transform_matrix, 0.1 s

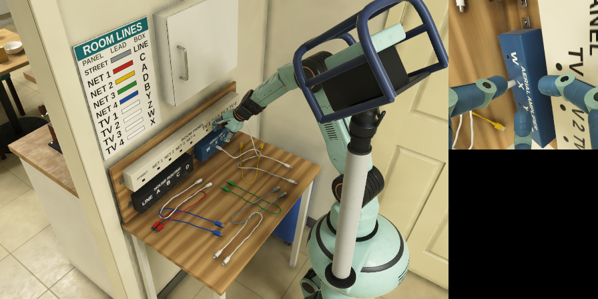R 594 -92 222, 59 4 -80, 63 -65 43, 34, tips 0 -25 146, 21 12 146, -22 12 146. Base. Camera -186 913 1200, 46 -61 -64, -80 -60 -1
matrix: 0.506 0.626 0.593 0.594 0.756 -0.653 0.044 -0.092 0.415 0.426 -0.804 0.222; gripper: 0.034; thumb: 0.000 -0.025 0.146; index: 0.021 0.012 0.146; middle: -0.022 0.012 0.146
base: 0.000 0.000 0.000

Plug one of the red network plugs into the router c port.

matrix: 0.454 0.673 0.584 0.593 0.829 -0.560 0.001 -0.050 0.328 0.483 -0.812 0.213; index: 0.022 0.013 0.146
